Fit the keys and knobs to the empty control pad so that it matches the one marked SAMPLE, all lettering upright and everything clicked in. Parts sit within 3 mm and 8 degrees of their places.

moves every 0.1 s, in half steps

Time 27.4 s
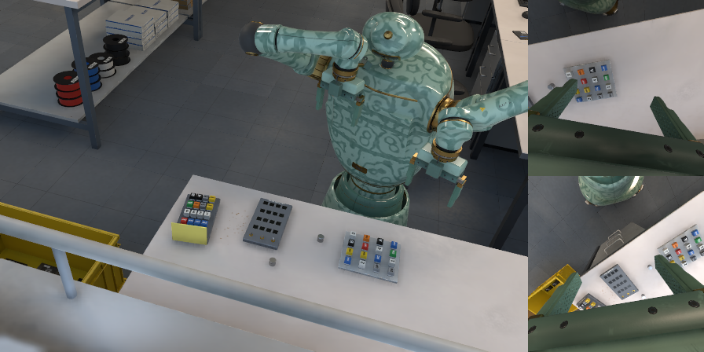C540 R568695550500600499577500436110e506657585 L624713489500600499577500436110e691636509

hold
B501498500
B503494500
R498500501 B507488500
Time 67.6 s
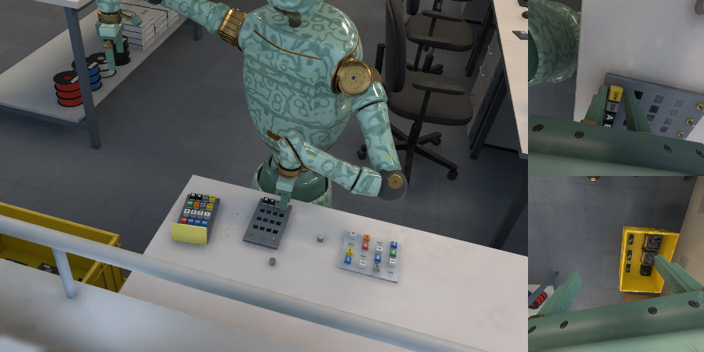C540 R398693611499600499500499400110e421660676 L535762525500600499474499403027e604721507

L506468499500502500500
L527474487500514500500
L553482472500530500500e564476509
L581486461502546499500e598466524
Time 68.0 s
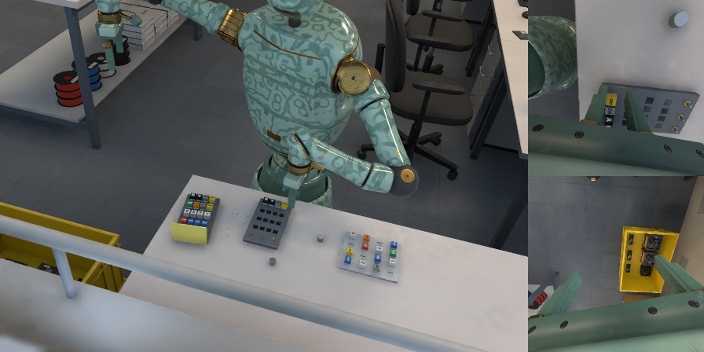C540 R398693610499600499500499400110e421660676 L543757520499600499459498409027e611716506

L598486450502556499500
L605490447503560501500
L604492448501558502500
L591494454500552500500
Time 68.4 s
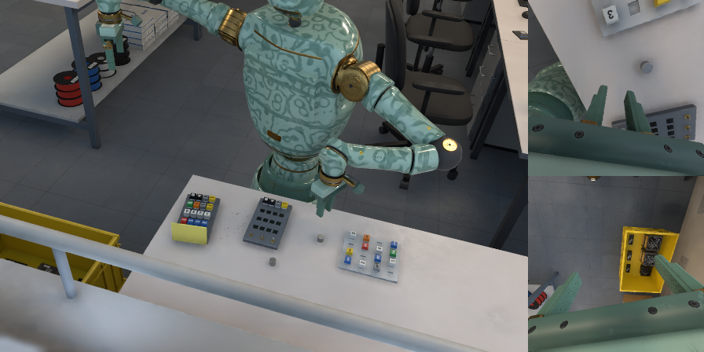C540 R398693610499600499500499400110e421660676 L566755509500600500426500433027e636696513

L575494462500546500500
L567496463500540500500
L578498455500544500500
L598502446499552503500
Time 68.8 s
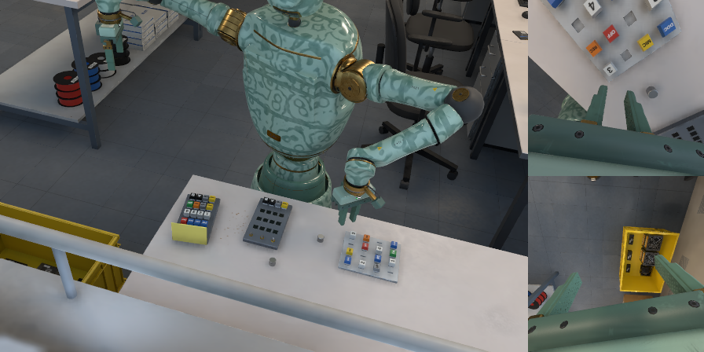C540 R398693611499600499500499400110e421660676 L582755500501600500407501463027e637658513

L610504442499558503500
L610508442498560501500
L604512445497558499500
L595514449499554498500
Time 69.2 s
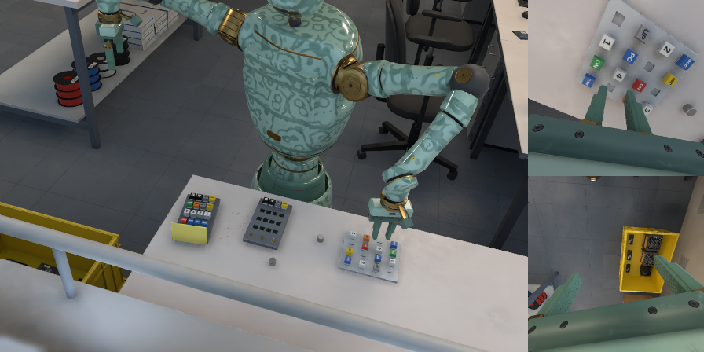C540 R398693611499600499500499400110e421660676 L605758488501600500400501505027e639647520

L575510462499544498500
L551508473500530500500
L527504487500516500500
hold
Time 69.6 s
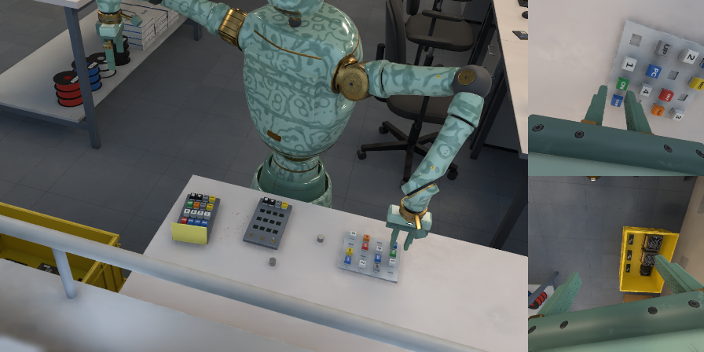C540 R398693610499600499500499400110e421660676 L614759484501600501403501524027e641648522

L500500500499502498500
hold
hold
L490512498500504500500
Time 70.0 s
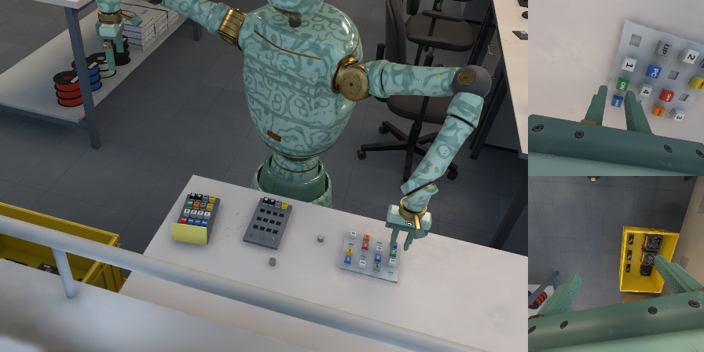C540 R398693610499600499500499400110e421660676 L614759483501600500403501524027e641648522

L481524493500508500500
L486530494
L495528498
L499520503
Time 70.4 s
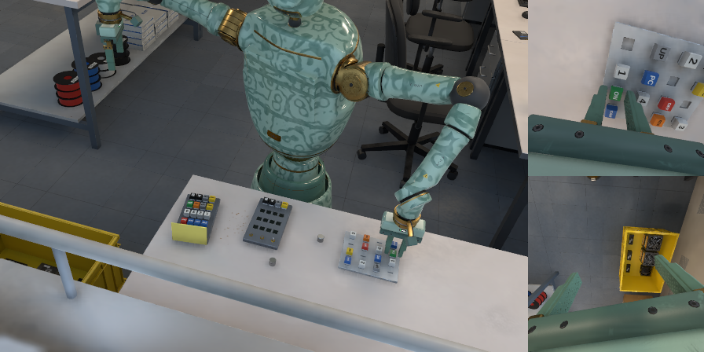C540 R398693610499600499500499400110e421660676 L612766483501600500404501528027e641654519

L501512502
L500506500
hold
hold
L501498502500502500473
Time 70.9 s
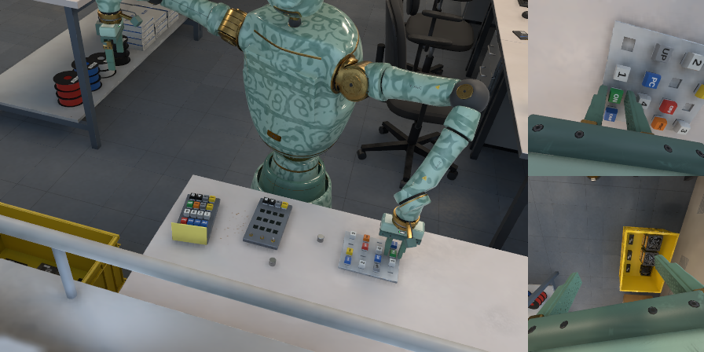C540 R398693610499600499500499400110e421660676 L612767483501600500404501527027e641656519

hold
L500500500500500500500
hold
hold
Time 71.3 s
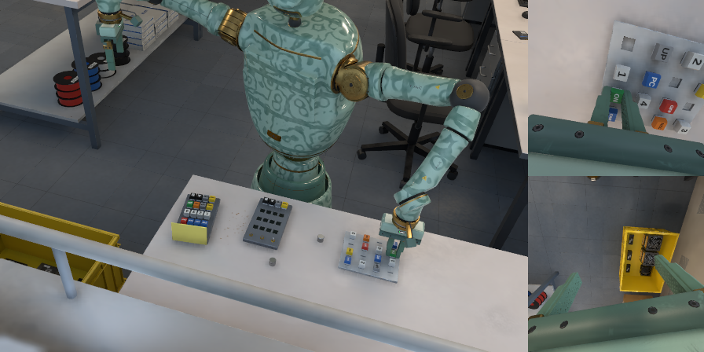C540 R398693610499600499500499400110e421660676 L612767483502600500404501528017e641656519

hold
L500488500
L501476502
L501464502
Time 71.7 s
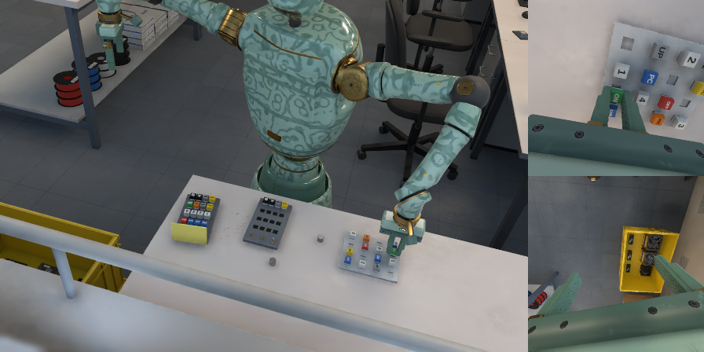C540 R398693610499600499500499400110e421660676 L612764483502600500404501528017e641654519

L496458502500496500500
L472468511500486500500
L442482523501474502500
L415488536503460501500
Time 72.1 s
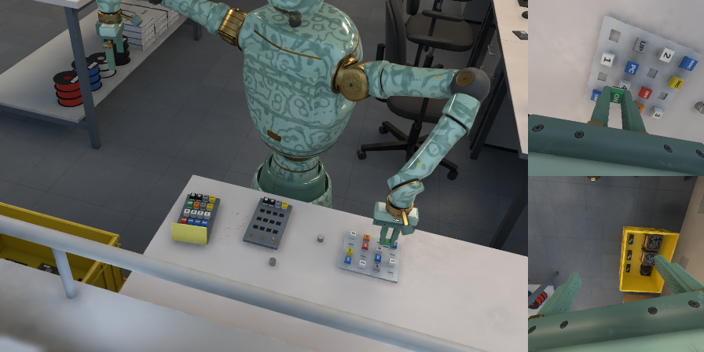C540 R398693610499600499500499400110e421660676 L603758486501600500401501514017e640649520

L397488543503450501500
L389488547500448500500e493542472
L391488546500448500500e499570471
L404492540501454502500
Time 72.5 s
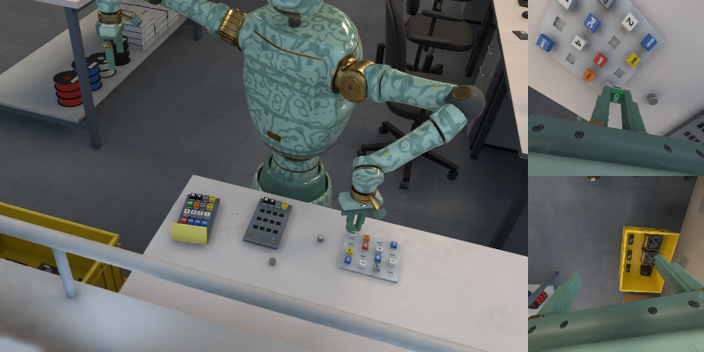C540 R398693611499600499500499400110e421660676 L583755494501600500402501480017e638658514

L419496535503462501500
L427496533502464499500e503682496
L417496536500456500500e471710501
L398498538498450501500e423680484
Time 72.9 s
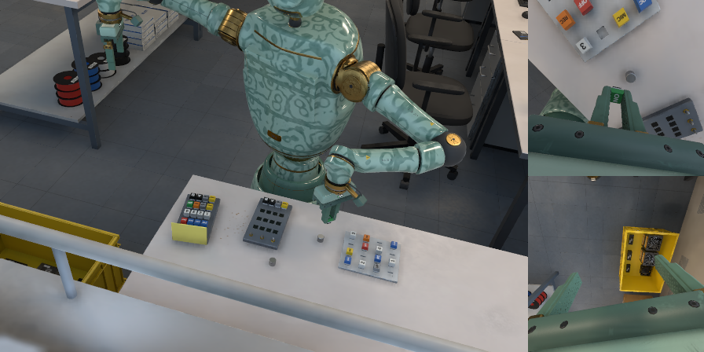C540 R398693610499600499500499400110e421660676 L563754502499600501415500447017e637692512

L389502542497448499500e390626466
L386502544499448498500
L389502542499446498500
L392504543498444501500
